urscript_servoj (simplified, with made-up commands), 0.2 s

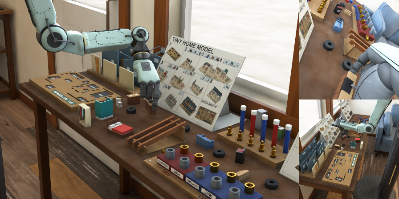R joints 9 9 83 -38 -96 96, 498 -195 52, 0 -2 -100, -30 -95 2, 42, tips 19 14 149, 19 98 150, 8 53 76, -14 51 67. Torso joints 788. Base. Camera -434 -1650 721, 50 79 -36, 85 -53 2
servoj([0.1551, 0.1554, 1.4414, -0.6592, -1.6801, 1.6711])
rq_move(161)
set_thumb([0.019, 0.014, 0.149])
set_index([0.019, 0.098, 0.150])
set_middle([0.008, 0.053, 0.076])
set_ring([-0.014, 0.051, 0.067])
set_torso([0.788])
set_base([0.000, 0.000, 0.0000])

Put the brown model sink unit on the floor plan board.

servoj([0.1214, 0.1147, 1.5137, -0.6635, -1.6721, 1.6092])
rq_move(195)
set_thumb([0.020, 0.024, 0.148])
set_index([0.020, 0.088, 0.149])
set_ring([-0.014, 0.050, 0.068])
